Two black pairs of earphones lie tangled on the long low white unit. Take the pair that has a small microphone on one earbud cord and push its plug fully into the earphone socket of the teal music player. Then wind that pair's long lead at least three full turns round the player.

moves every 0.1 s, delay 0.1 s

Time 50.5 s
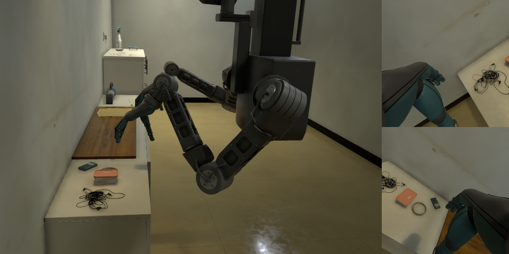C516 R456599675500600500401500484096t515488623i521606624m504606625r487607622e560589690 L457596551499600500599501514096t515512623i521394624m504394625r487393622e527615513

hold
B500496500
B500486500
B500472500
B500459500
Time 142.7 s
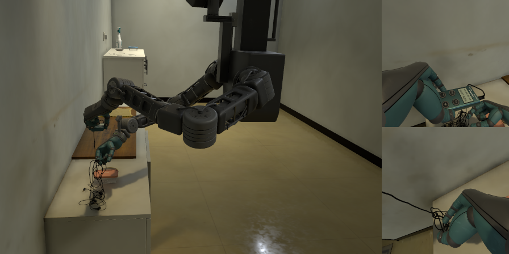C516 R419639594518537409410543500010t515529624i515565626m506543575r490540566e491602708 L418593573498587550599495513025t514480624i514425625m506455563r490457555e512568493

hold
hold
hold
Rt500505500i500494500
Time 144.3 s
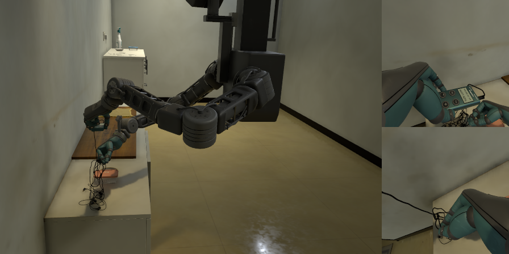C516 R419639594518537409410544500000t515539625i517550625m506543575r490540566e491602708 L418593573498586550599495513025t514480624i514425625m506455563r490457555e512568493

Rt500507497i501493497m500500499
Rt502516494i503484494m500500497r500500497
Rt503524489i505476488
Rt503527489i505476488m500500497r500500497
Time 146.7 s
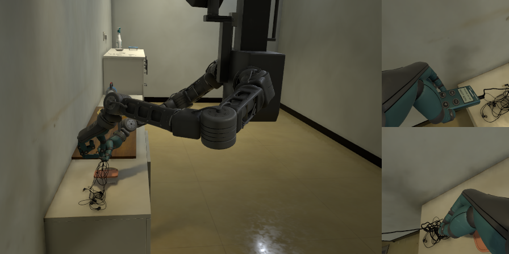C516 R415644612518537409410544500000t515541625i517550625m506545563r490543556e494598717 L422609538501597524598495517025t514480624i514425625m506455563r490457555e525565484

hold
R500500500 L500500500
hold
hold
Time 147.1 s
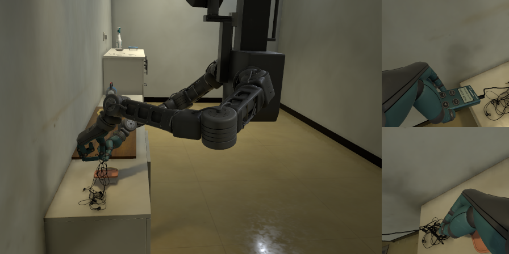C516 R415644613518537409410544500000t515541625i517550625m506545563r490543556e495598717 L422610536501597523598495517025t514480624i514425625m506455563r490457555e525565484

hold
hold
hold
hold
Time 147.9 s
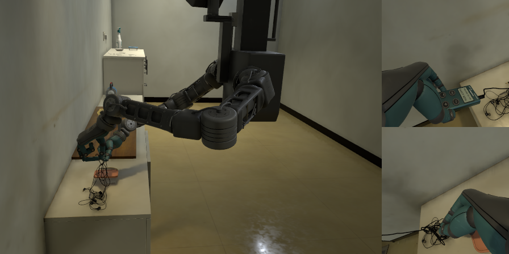C516 R415644613518537409410544500000t515541625i517550625m506545563r490543556e495598717 L422610536501597523598495517025t514480624i514425625m506455563r490457555e525565484

hold
hold
R499500503 L501498494
R499499507 L501497488501500500500
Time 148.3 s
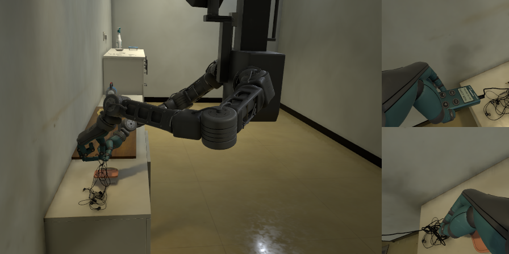C516 R415644613518537409410544500000t515541625i517550625m506545563r490543556e495598717 L422610536501597523598494517025t514480624i514425625m506455563r490457555e525565484

R498499512 L502496482502500500500
R498499514 L503495479
R497499515 L503494476502500501500
R498499514 L502494477
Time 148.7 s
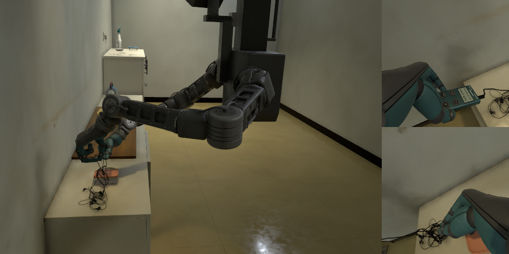C516 R414643618518537409410544500000t515541625i517550625m506545563r490543556e496598720 L423608529501597525598494517025t514480624i514425625m506455563r490457555e529564482

R498499513 L502495480502500500500
R498499510 L501496485
L501498492501501500500
hold
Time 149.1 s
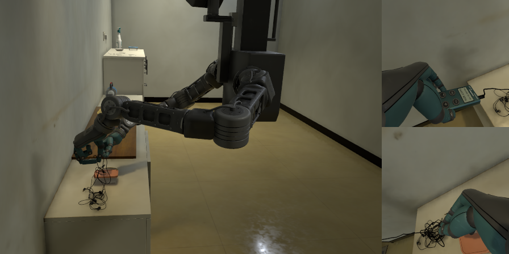C516 R413643623518537409410544500000t515541625i517550625m506545563r490543556e497597722 L424606521501596527599494516025t514480624i514425625m506455563r490457555e533563479

hold
hold
hold
R500500500
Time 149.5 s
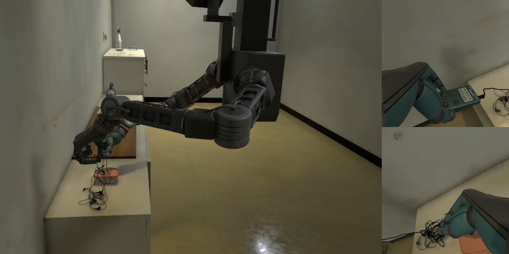C516 R413643623518537409410544500000t515541625i517550625m506545563r490543556e497597722 L424606521501596527599494516025t514480624i514425625m506455563r490457555e533563479

hold
hold
hold
hold
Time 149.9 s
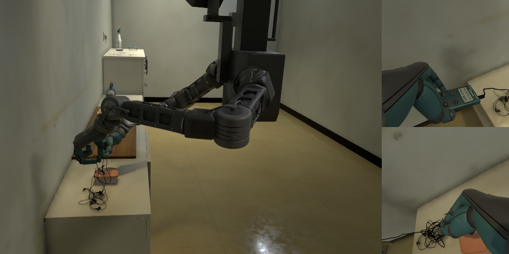C516 R413643623518537409410544500000t515541625i517550625m506545563r490543556e497597722 L424606521501596527599494516025t514480624i514425625m506455563r490457555e533563479

hold
hold
hold
R500501501 L500503495
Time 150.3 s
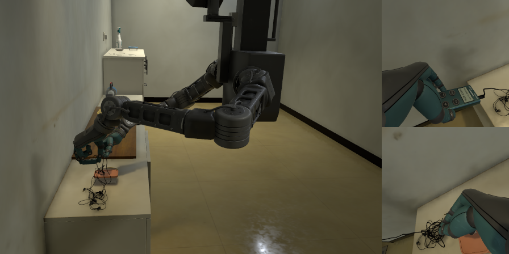C516 R413643623518537409410544500000t515541625i517550625m506545563r490543556e497597722 L424606521501596527599495516025t514480624i514425625m506455563r490457555e533563479

R499502502 L501507490501500500500
R499503502 L502511485502500500500
R499504502 L503514482503500501500
R499504502 L503515480503499501500
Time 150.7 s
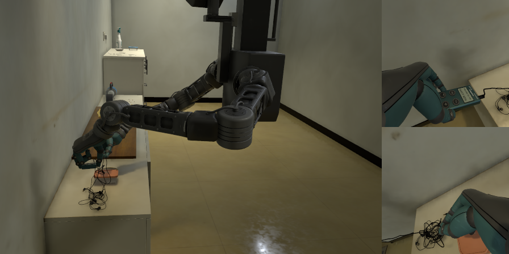C516 R413644624518537409410544500000t515541625i517550625m506545563r490543556e497597722 L424610516500596529599495516025t514480624i514425625m506455563r490457555e536563479

R499504502 L503515480503499500500
R499504502 L503515480503500500500
R498504503 L502515480503500501500e508498497
R498504503 L502512483503500501500
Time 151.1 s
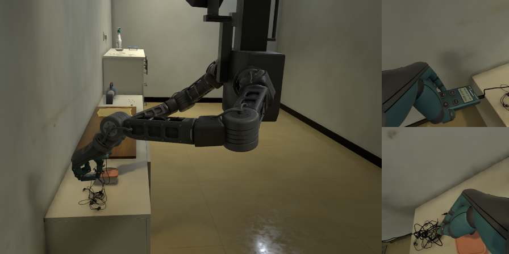C516 R412646625518537409410544500000t515541625i517550625m506545563r490543556e497598721 L426617507500594534599495516025t514480624i514425625m506455563r490457555e539564478

L502508487
L501505494
R500501501
hold
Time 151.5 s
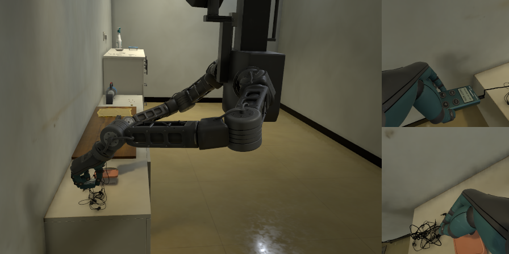C516 R412647625518537409410544500000t515541625i517550625m506545563r490543556e498598721 L426619504499594535599495516025t514480624i514425625m506455563r490457555e540564477

L500500500
hold
hold
hold
hold
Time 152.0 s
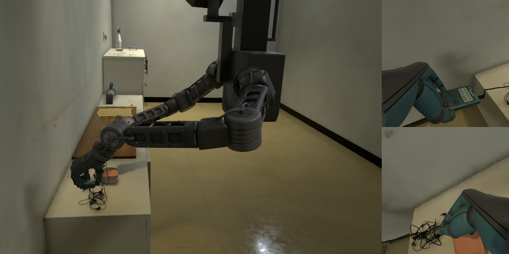C516 R412647625518537409410544500000t515541625i517550625m506545563r490543556e498598721 L426619504499594535599495516025t514480624i514425625m506455563r490457555e540564477

hold
hold
L501501495501500500500
L501503489
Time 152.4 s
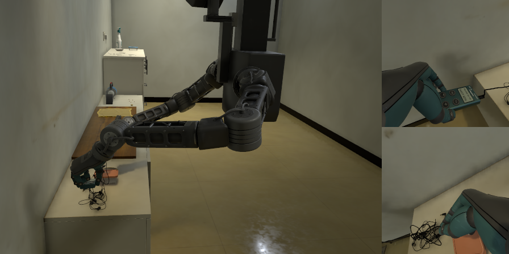C516 R412647625518537409410544500000t515541625i517550625m506545563r490543556e498598721 L426619504499594535599495516025t514480624i514425625m506455563r490457555e541564477

R500501499 L502505483502500500500
R499501499 L502506480502500500500
R499502500 L503506478502500500500
L503506477502500501500
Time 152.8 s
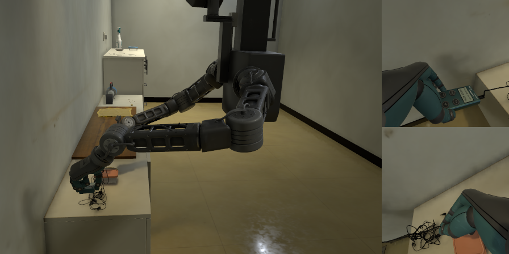C516 R412647625518537409410544500000t515541625i517550625m506545563r490543556e498599721 L427622497499593537599494516025t515480624i514425625m506455563r490457555e542564477

R499502501 L503507477502500501500
L503507478502500500500
R500501500 L502505482502500500500
L501504487
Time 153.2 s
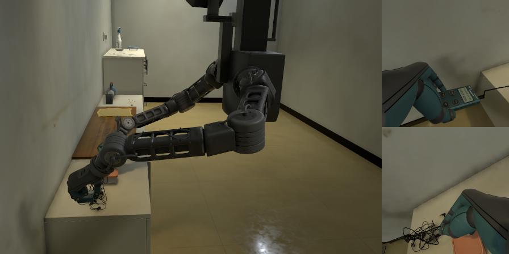C516 R412648625518537409410544500000t515541625i517550625m506545563r490543556e498599720 L429624488499592540599494516025t515480624i514425625m506455563r490457555e543565477

R500501500 L500502493
hold
L500500500
hold
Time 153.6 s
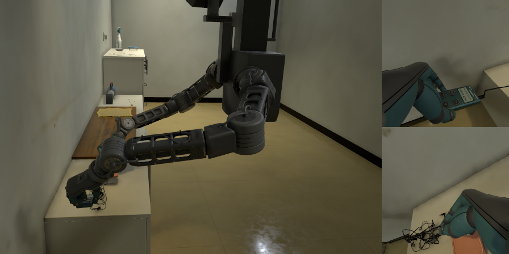C516 R412648625518537409410544500000t515541625i517550625m506545563r490543556e498599720 L429625485499591541599494515025t515480624i514425625m506455563r490457555e543566477

hold
hold
hold
hold
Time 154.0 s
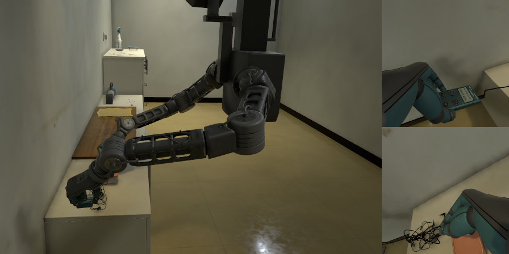C516 R412648625518537409410544500000t515541625i517550625m506545563r490543556e498599720 L429625485499591541599494516025t515480624i514425625m506455563r490457555e543566477

hold
hold
hold
hold
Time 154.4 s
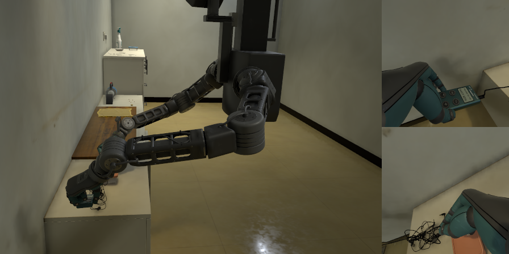C516 R412648625518537409410544500000t515541625i517550625m506545563r490543556e498599720 L429625486499591541599494516025t515480624i514425625m506455563r490457555e543566477

hold
hold
hold
hold
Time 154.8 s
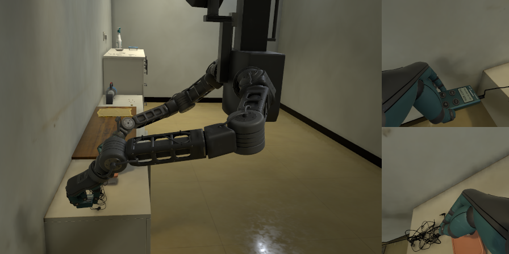C516 R412648625518537409410544500000t515541625i517550625m506545563r490543556e498599720 L429625486499591541599494516025t515480624i514425625m506455563r490457555e543566477

R499500501 L500500496
R499500503 L501500492
R499499505 L501500487
R499500507 L502499484
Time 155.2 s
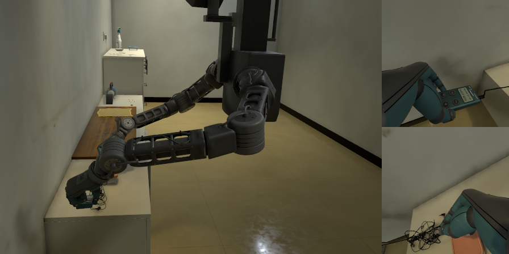C516 R411648626518537409410544500000t515541625i517550625m506545563r490543556e498599720 L429625484499591541599494516025t515480624i514425625m506455563r490457555e543566477

R499500508 L502500483
R499500508 L502500483
R499499507 L502500486
R499500505e499496504 L501500490
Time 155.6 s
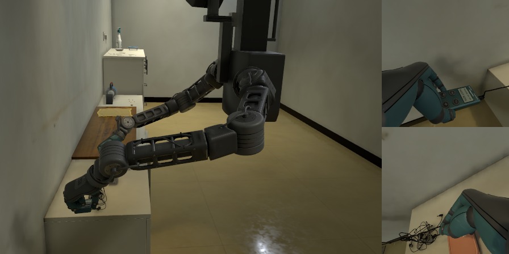C516 R411648629518537409410544500000t515541625i517550625m506545563r490543556e498599721 L430625477499591541599494516025t515480624i514425625m506455563r490457555e542566477

Re499496503 L501500494
hold
hold
L500500500
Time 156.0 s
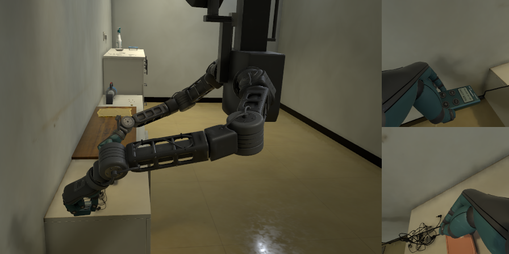C516 R411648630518537409410543500000t515541625i517550625m506545563r490543556e498598722 L431625474499591541599494516025t515480624i514425625m506455563r490457555e542566477

hold
hold
hold
L500500496
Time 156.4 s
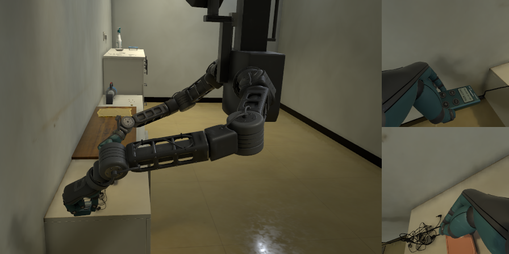C516 R411648630518537409410544500000t515541625i517550625m506545563r490543556e498598722 L431625474499591540599494516025t515480624i514425625m506455563r490457555e542566477

L501501492
R500501500 L501501489501500500500
R500502500 L502501486
R500502500 L502501484
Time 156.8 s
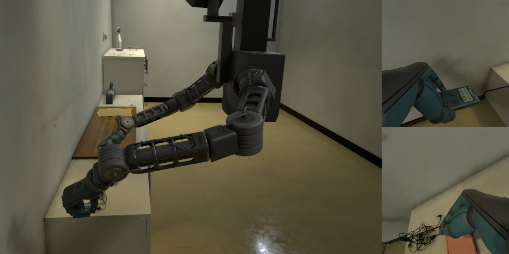C516 R411648630518537409410544500000t515541625i517550625m506545563r490543556e498598722 L431626471499591541599494516025t515480624i514425625m506455563r490457555e541567478

R500502500 L502501484
L501501487
R500501501 L501501491
L501500495
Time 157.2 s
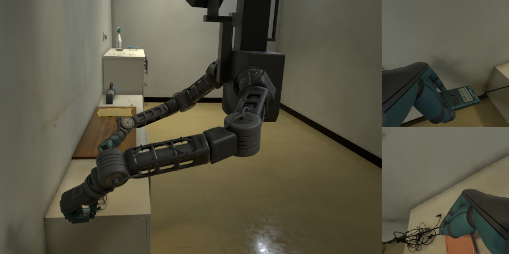C516 R411649630518537409410544500000t515541625i517550625m506545563r490543556e498598722 L432626466499591541599494515025t515480624i514425625m506455563r490457555e540568478

hold
L500500499
hold
R499500500
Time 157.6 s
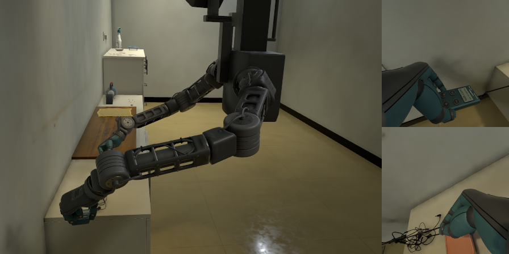C516 R411649630518537409410544500000t515541625i517550625m506545563r490543556e498598722 L432627465499591541599494516025t516480624i514425625m506455563r490457555e540568478

hold
hold
hold
Lt500473492
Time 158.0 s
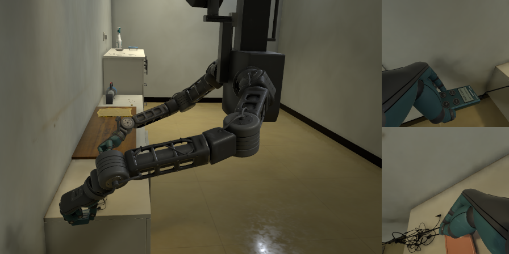C516 R411649630518537409410544500000t515541625i517550625m506545563r490543556e498598722 L432627465499591541599494516025t516480624i514425625m506455563r490457555e540568478

hold
hold
hold
hold
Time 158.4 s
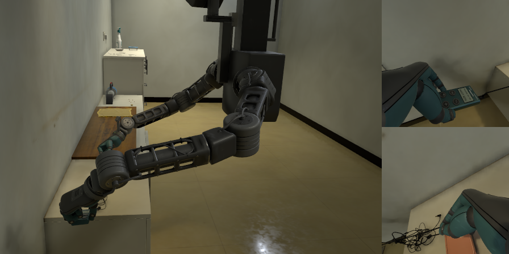C516 R411649630518537409410544500000t515541625i517550625m506545563r490543556e498598722 L432627465499591541599494516025t515479624i514425625m506455563r490457555e540568478

hold
hold
hold
L500499499
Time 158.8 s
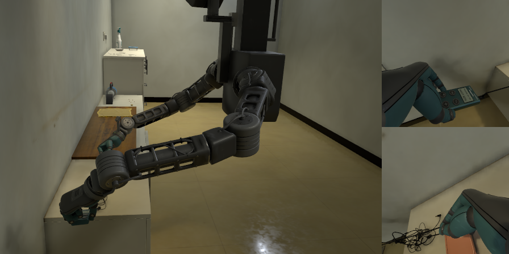C516 R411649630518537409410544500000t515541625i517550625m506545563r490543556e498598722 L432627465499591541599494516025t515479624i514425625m506455563r490457555e540568478

L500497499497501500500
L500494499494501500500
L500492499492500499500
L500493500492500499500
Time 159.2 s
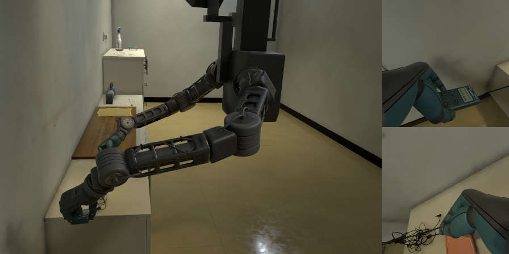C516 R411649630518537409410544500000t515541625i517550625m506545563r490543556e498598722 L432625464499593536599495515025t515479624i514425625m506455563r490457555e541566478

hold
L499498500498500500500e499496499
R500500501 Le498495499
L500499499
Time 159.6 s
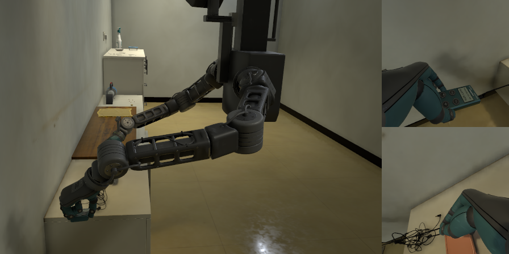C516 R411649630518537409410544500000t514541625i517549625m506545563r490543556e498598722 L432624464500595530599495516025t515479624i514425625m506455563r490457555e541564477

hold
hold
hold
hold
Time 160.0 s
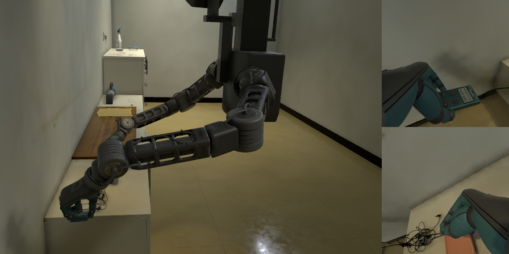C516 R411649630518537409410544500000t513541625i517549625m506545563r490543556e498598722 L432624464500595530599495516025t513479624i514425625m506455563r490457555e542564477

hold
Rt503507498i501496499m500500501r500500501
Rm500499504r500499504
Rt503510497i501493498m500499505r500498505 L500500497
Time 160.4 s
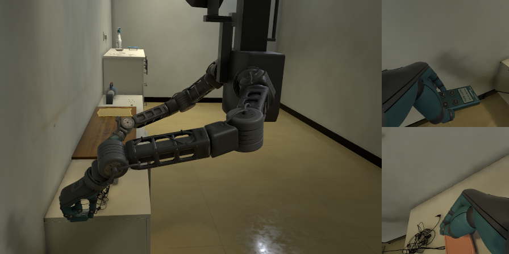C516 R411649630518537409410544500000t513541625i517550625m506545563r490543556e498598722 L432624464500595530599495516025t513479624i514425625m506455563r490457555e542564477

Rt503517494i503485494m500500503r500499503 L500500495t503474493
Rt502510496i501491497m500500497r500501497
Rt501501499i497502500m500500499r500501498 L500500499
Rt502499500m500500503r500499502
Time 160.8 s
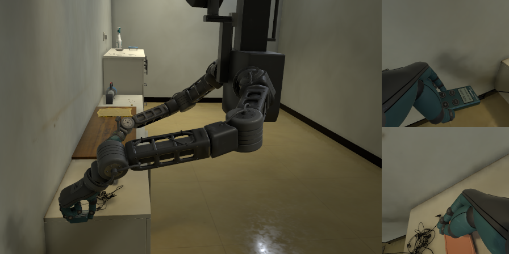C516 R411649630518537409410544500000t512543624i521547624m506544565r490542558e498598722 L432624463500595530599495516025t514479624i514425625m506455563r490457555e541564477

Rt504499500i498504501m500500506r500498506
Rt504501500m500500506r500499506
Ri500504501m500500504r500500504
Ri500503501m500500503
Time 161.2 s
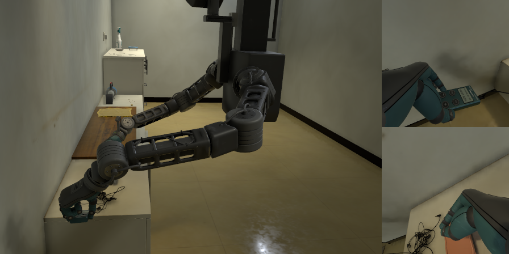C516 R411649630518537409410544500000t510540624i518549625m506544571r490540564e498598722 L432624463500595530599495516025t514479624i514425625m506455563r490457555e541564477

Rr500500502
hold
Rt503505499i500497499m500500499r500500499 L500499497
Rt502506498m500500497r500500497 L501499495
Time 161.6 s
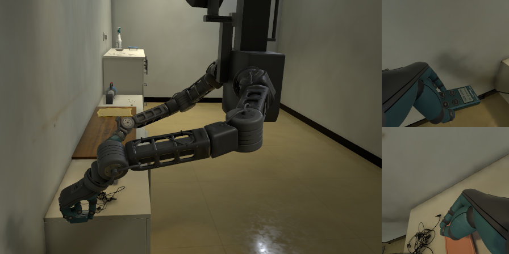C516 R411649630518537409410544500000t512540624i518552626m506544573r490541566e498598722 L432624462500595530599495516025t514479624i514425625m506455563r490457555e541564477

Rt502507498i501494498 L501499496
Rt502505498i501496498m500500497r500500497 L500500498
Rm500500497r500501498
Rt502504499i500497499m500500498r500501498
